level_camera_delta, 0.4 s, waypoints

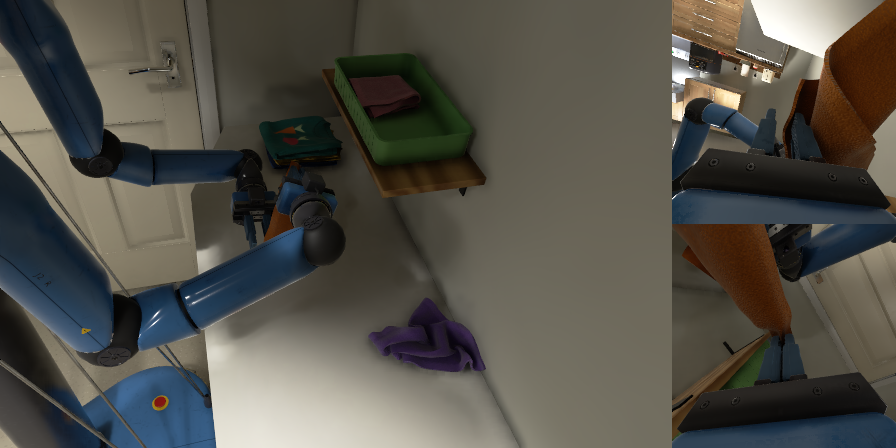R -32 601 740, -21 22 95, -92 -38 -12, 6. L -100 765 720, 26 14 -96, 95 14 27, 25. Base. Camera 1759, 5 70 72, 100 -7 0

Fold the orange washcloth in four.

R500500500500500500500 L500502500500500500500 B500500500
